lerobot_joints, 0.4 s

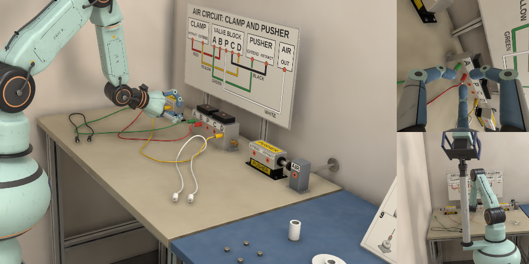R joints -18 38 123 19 -56 46, 589 131 91, 92 2 -39, 26 -79 56, 29, tips 0 -22 133, 19 11 133, -20 12 133. Torso joints 278. Base. Camera -369 -1399 671, 53 78 -34, 83 -55 4
{"j1.pos": -17.7, "j2.pos": 38.0, "j3.pos": 122.5, "j4.pos": 19.1, "j5.pos": -56.1, "j6.pos": 46.2, "grip.pos": 20, "thumb_x.pos": 0.0, "thumb_y.pos": -21.8, "thumb_z.pos": 132.9, "index_x.pos": 19.0, "index_y.pos": 11.2, "index_z.pos": 132.9, "middle_x.pos": -19.8, "middle_y.pos": 11.9, "middle_z.pos": 132.6, "t1.pos": 278.1, "forward.pos": 0.0, "left.pos": 0.0, "turn_left.pos": 0.0}

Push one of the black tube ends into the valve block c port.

{"j1.pos": -17.7, "j2.pos": 31.6, "j3.pos": 125.6, "j4.pos": 15.8, "j5.pos": -44.5, "j6.pos": 31.8, "grip.pos": 20, "thumb_x.pos": 0.0, "thumb_y.pos": -22.0, "thumb_z.pos": 133.0, "index_x.pos": 19.2, "index_y.pos": 11.3, "index_z.pos": 132.8, "middle_x.pos": -19.0, "middle_y.pos": 11.8, "middle_z.pos": 132.7, "t1.pos": 278.1, "forward.pos": 0.2, "left.pos": 0.0, "turn_left.pos": 0.0}
